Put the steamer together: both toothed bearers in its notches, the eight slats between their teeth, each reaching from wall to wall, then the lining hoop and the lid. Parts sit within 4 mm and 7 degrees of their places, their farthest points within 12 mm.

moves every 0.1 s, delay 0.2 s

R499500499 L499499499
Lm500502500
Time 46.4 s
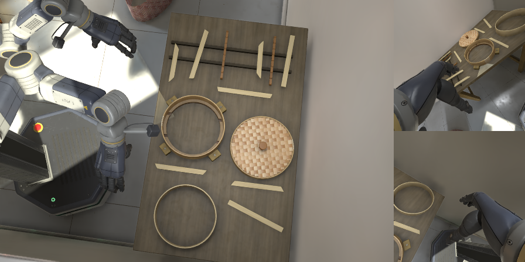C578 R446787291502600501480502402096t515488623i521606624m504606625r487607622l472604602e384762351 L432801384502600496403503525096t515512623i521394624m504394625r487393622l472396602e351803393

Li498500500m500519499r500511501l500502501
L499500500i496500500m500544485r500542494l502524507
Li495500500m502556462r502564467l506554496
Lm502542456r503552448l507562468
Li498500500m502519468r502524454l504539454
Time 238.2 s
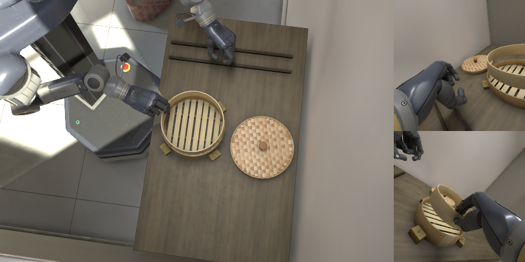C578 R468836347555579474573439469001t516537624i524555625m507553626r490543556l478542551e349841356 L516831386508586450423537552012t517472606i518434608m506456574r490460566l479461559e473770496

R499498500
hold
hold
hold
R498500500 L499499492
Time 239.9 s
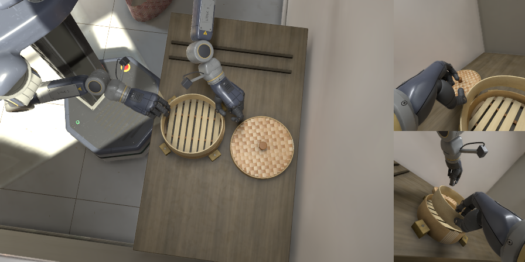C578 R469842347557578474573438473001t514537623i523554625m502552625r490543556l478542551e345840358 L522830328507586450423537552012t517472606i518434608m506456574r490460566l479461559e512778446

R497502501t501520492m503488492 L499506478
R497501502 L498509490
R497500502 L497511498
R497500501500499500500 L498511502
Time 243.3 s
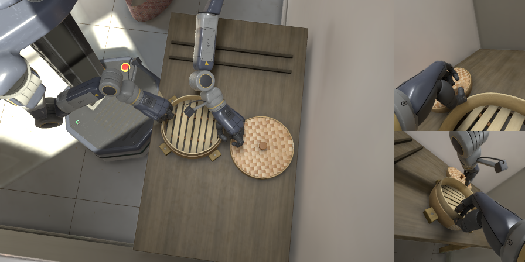C578 R469848347521597488591476465000t514537623i524552625m504552624r490543556l478542551e368846346 L523846319507586450423536552011t518472607i518434608m506456574r490460566l479461559e511791434

Rt500499500i500501500m499501500 Lt500499500
Rt500498500i501502500m498502500
Rt500496500i501503500m499503500
Rt500496500i500504500m499503500
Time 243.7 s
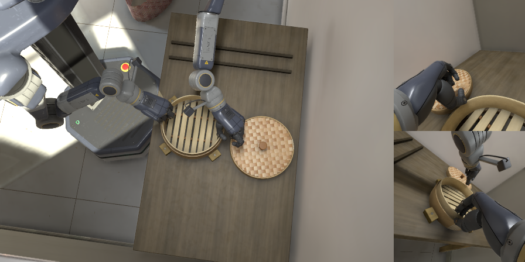C578 R468848347521597488591476465003t514536624i524554625m505554625r490543556l478542551e368846346 L523844319508586450423537552012t517473607i518434608m506456574r490460566l479461559e511790434

Rt500493500i500510500m500510500r500498503l501498504
Rt501495500m501509500r500498506l500499503
Ri499506500m502507500r500499504l501498506
Rm502503500r500500502l500499503
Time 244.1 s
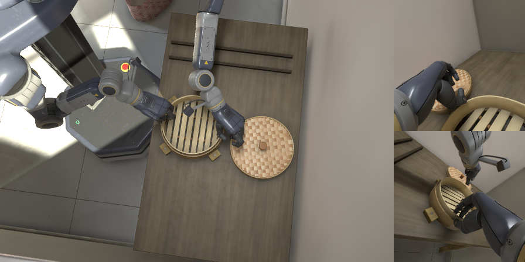C578 R468848347522597488590476465015t514530624i525561625m503560625r490542558l478541553e368846346 L522844319508586450423537552012t517472607i518434608m506456574r490460566l479461559e511790434

Rr500500502l500500503
Rt500500501l500500502
Rr500500502
Rr500500502l501500502
Rr500500502
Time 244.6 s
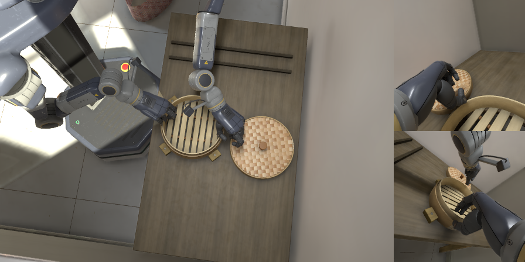C578 R468848347522597488590476465022t515528624i524565625m506565625r490541563l478540558e368846346 L522844319508586450423537552012t517472607i518434608m506456574r490460566l479461559e511790434

Rr500500502l501500501
hold
Rr500499501
Rr500499501
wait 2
Rt500491500i500509500m501508500 L499497502
Rt500489500i500511500m501510500 L499494505
R499496501 L498491512
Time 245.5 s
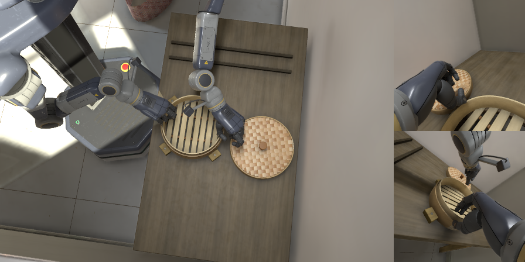C578 R468848347522597488590476465029t515525625i524569625m506569625r490540566l479540559e368846346 L522843320508586450423537552012t517472607i518434608m506456574r490460566l479461559e511790434

R500491500501501500500 L497489519
R502485499502502499500 L496486528
R506480498503503499500 L496485536e497484535
R514478495505504499500 L495485543e493483542
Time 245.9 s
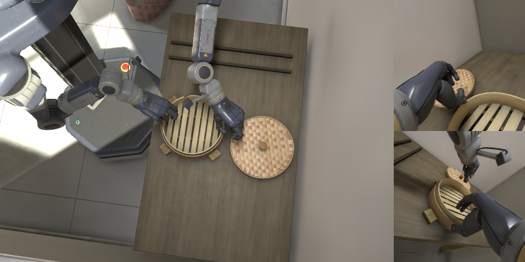C578 R469845346522597489590476463043t515518625i524576625m507575625r490540566l479540559e372846344 L522839328508586450423537552012t517472607i518434608m506456574r490460566l479461559e511787443

R523478491506505498500 L495486547e488483547
R533484487507506498500 L494488549e482485550
R541490484508507497500 L494490550e476486550
R546495482508507497500 L494493550e471485550
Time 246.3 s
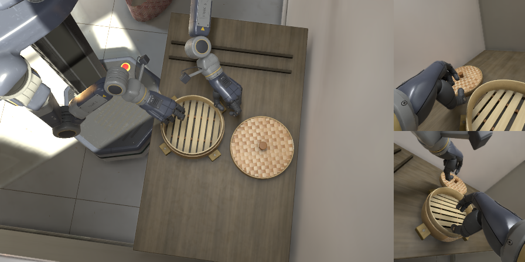C578 R479836343523597496586477455043t515518625i524576625m507575625r490540566l479540559e389844336 L520833348508586449423538552012t517472607i518434608m506456574r490460566l479461559e505780463

R548498481508507496500 L494495550e465486549
R549500481508507496500 L494498549e461486544
R549502480507507495500 L494499546500500500500e459487538
R549505480507507495500 L495499539e461490530
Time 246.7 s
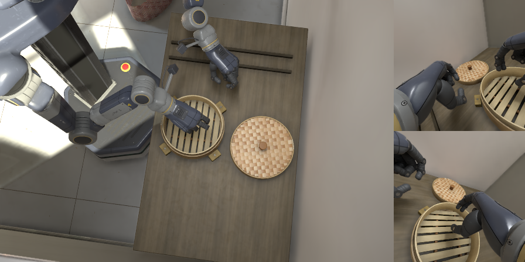C578 R501835336527596505580480443043t515518625i524576625m507575625r490540566l479540559e404837330 L517831370508586449423538552012t517472607i518434608m506456574r490460566l479461559e489775485

R548508481507508495500 L496500531e469490522
R548509481507508494500 L496500521e478493514
R548512481506507494500 L497500513e487495507
R547512482506507494500 L499499506e495497502
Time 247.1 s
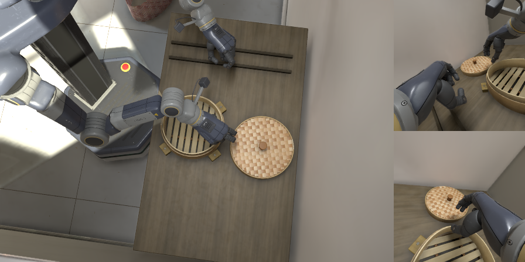C578 R523838328535593512571482432043t515518625i524576625m507575625r490540566l479540559e416830328 L515831384508586449423538551012t517472607i518434608m506456574r490460566l479461559e474771496

R544511483506507494500
R538510485505506495500
R530508489503505496500
R520506492502504497500
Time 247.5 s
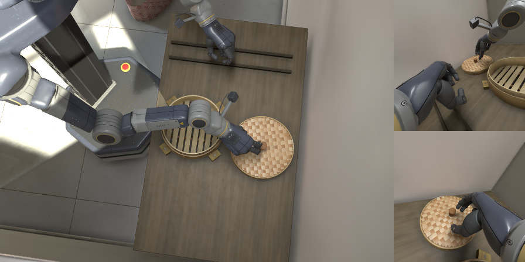C578 R546843320543589517562485423043t515518625i524576625m507575625r490540566l479540559e428819329 L516831386508586449423538552012t517472607i518434608m506456574r490460566l479461559e473770496

R511503495501502497500
R504502498500501498500
hold
hold
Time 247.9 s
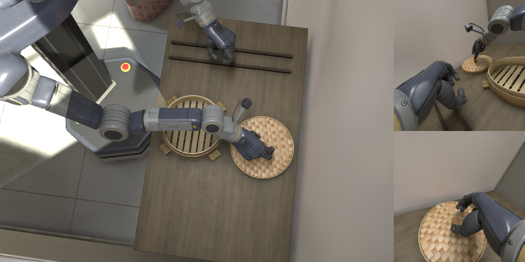C578 R551844319546587517559484421043t515518625i524576625m507575625r490540566l479540559e432814330 L515831386508586449423538552012t517472607i518434608m506456574r490460566l479461559e473770496

hold
hold
R498499499
hold
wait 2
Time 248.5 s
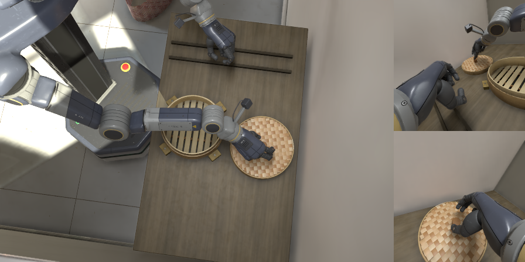C578 R550844318546587517559484421043t515518625i524576625m507575625r490540566l479540559e432814330 L515831386508586449423538552012t517472607i518434608m506456574r490460566l479461559e473770496

R498502500
R498506500
R498510500
R498513500
R498512500
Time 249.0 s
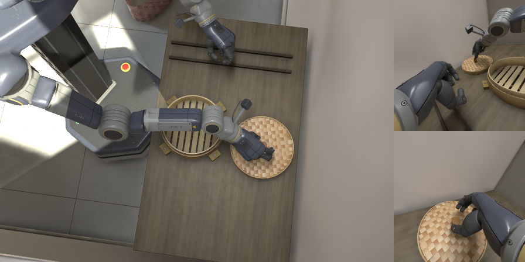C578 R550846318546587517559484421043t515518625i524576625m507575625r490540566l479540559e432815330 L515831386508586449423538552012t517472607i518434608m506456574r490460566l479461559e473770496

R499510500
R499507500
R499503500
hold
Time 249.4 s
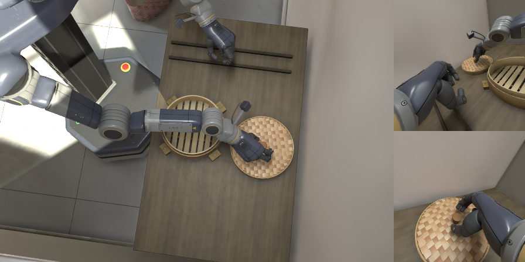C578 R550852318546587517559484421043t515518625i524576625m507575625r490540566l479540559e431816331 L515831386508586449423538552012t517472607i518434608m506456574r490460566l479461559e473770496

hold
R498499500t500506500i500496500m500496500
Rt500507500
Ri500496500m500496500
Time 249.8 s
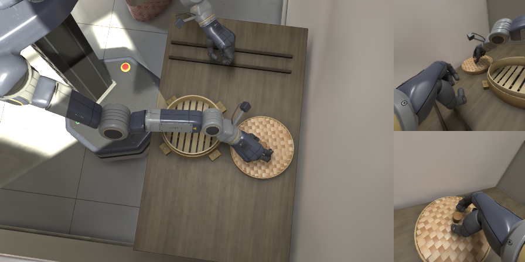C578 R550852318546587517559484421041t515519625i524575625m507575625r490540566l479540559e431816331 L515831386508586449423538552012t517472607i518434608m506456574r490460566l479461559e473770496

Rt500505500i500496500m500496500
Rt500505500i500496500m500496500
Ri500496500m500496500
Rt500505500i500496500m500496500
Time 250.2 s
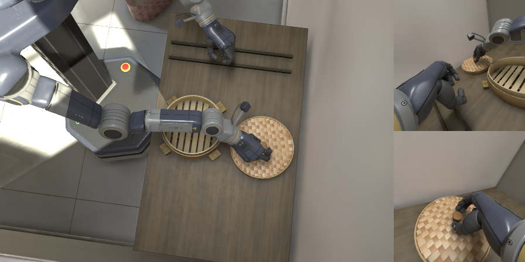C578 R550852318546587517559484421028t515526625i524570625m507569625r490540566l479540559e431816331 L515831386508586449423538552012t517472607i518434608m506456574r490460566l479461559e473770496

Rt500502500i500496500m500496500
Rt500499499i500496500m500496500
Rt500502499i500501500m499500500
Rt501514496i499496499m499496498r500500499l500500499
Rt503526492i499491497m499491496r500500497l500500497
Rt504531488i498485495m500486494
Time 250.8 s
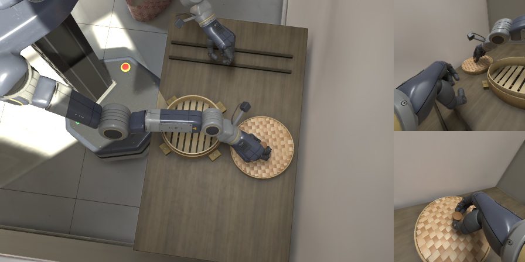C578 R550853318546587517559484421021t515529624i524566625m506565625r490540566l479540559e431816331 L515831386508586449423538552012t517472607i518434608m506456574r490460566l479461559e473770496

Rt504526489i498484494r500500497
Rm500487494r500500497l501501498
Ri497484495l501501498
Rr500500497l501501498
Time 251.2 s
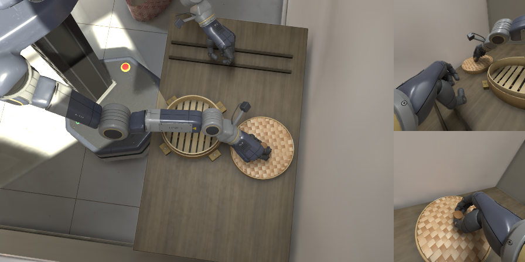C578 R550853318546587517559484421015t515534623i524566625m507563624r490540561l479540556e431816331 L515831386508586449423538552012t517472607i518434608m506456574r490460566l479461559e473770496

Rr500501497l500500498
hold
R499498500r500501497l500500498
Rt503523492i498485496m499489496l500501498
Rt502517494i499488496m499492497r500501498
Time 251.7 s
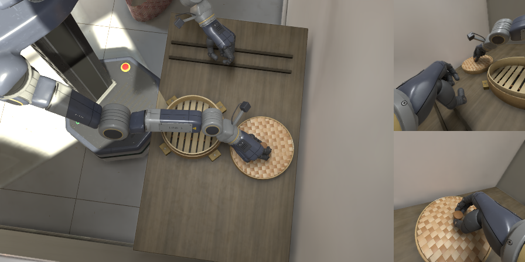C578 R550852318546587517559484421016t515534623i523566625m506563624r490541558l479540553e431816331 L515831386508586449423538552012t517472607i518434608m506456574r490460566l479461559e473770496

R498498500l500501499
Ri498489497r500501499
Rr499502499
R498497500
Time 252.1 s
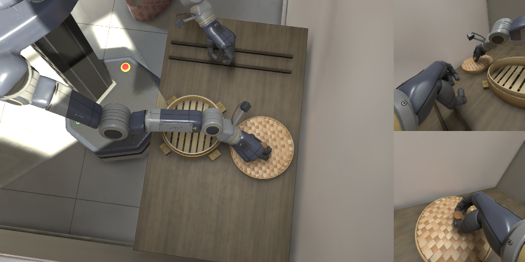C578 R550852318546587517559484421016t515533624i524565625m506563624r490542556l478542551e431816331 L516831386508586449423538552012t517472607i518434608m506456574r490460566l479461559e473770496

R498494500
R498489500
R499481500
R496473501
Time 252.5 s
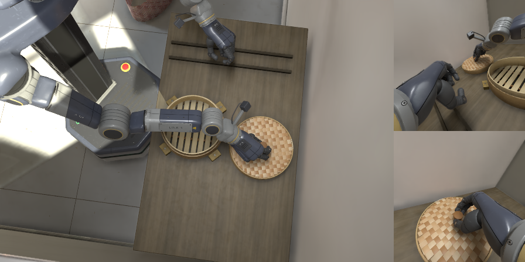C578 R550850318546587517559484421015t515533623i523565625m505562624r490543556l478542551e431816331 L516831386508586449423538552012t517472607i518434608m506456574r490460566l479461559e473770496

R490469502
R482468504t503519493i499488496e494506493
R475467507t503522492i498487495m500491496
R466471511t503525490i498485494m500489495
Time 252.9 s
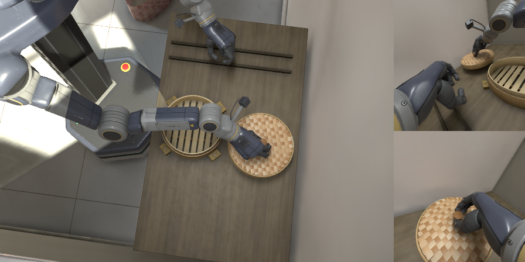C578 R547838319546587517559484421015t515533623i523565625m505562624r490543556l478542551e430817329 L516831386508586449423538552012t517472607i518434608m506456574r490460566l479461559e473770496

R459477513t503526489
R454483514
R451488515
R450494515
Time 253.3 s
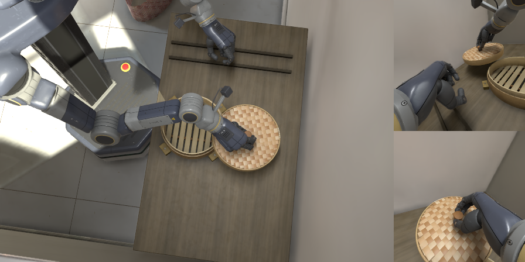C578 R527827325547587517559484421015t515533624i524564624m506562624r490543556l478542551e421826328 L515831386508586449423538552012t517472607i518434608m506456574r490460566l479461559e473770496

R450500515
R451506515
R452510515
R457511513
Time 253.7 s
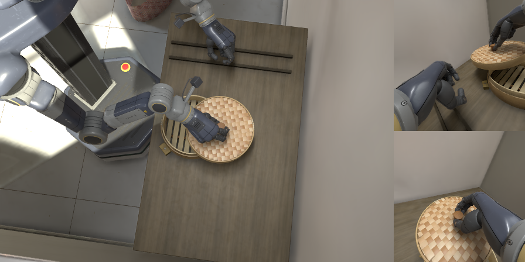C578 R506827332547587517559484421015t515533624i524564624m506562624r490543556l478542551e408836331 L515831386508586449423538552012t517472607i518434608m506456574r490460566l479461559e473770496

R464510511
R473508508
R482505506
R490502503
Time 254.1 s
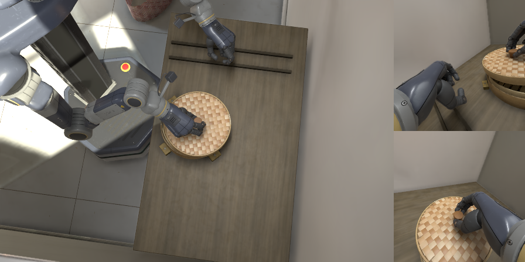C578 R493831335546587517559484421015t515533624i524564624m506562624r490543556l478542551e394842336 L515831386508586449423538552012t517472607i518434608m506456574r490460566l479461559e473770496

hold
R498500500
R498500500501500501500
hold
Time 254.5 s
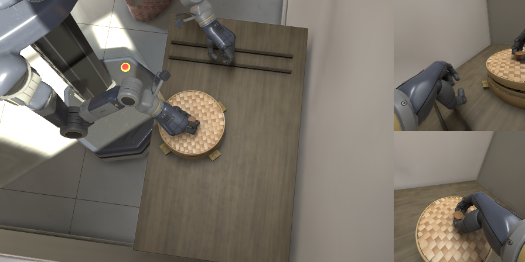C578 R491832336546587517559484421015t515533624i524564624m506562624r490543556l478542551e392843337 L516831386508586449423538552012t517472607i518434608m506456574r490460566l479461559e473770496

R499499500500500500500
hold
hold
R499501500500500499500
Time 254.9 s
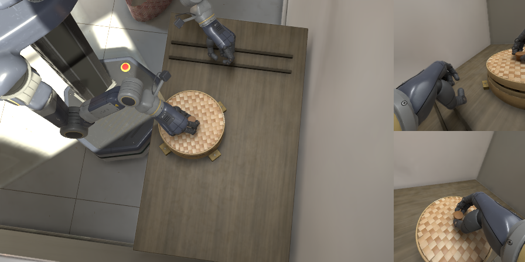C578 R491832336546587517559485421015t515533624i524564624m506562624r490543556l478542551e392843337 L515831386508586449423538552012t517472607i518434608m506456574r490460566l479461559e473770496

R499503501500499498500
R499506501500499497500
R499508501500500496500
R498510501
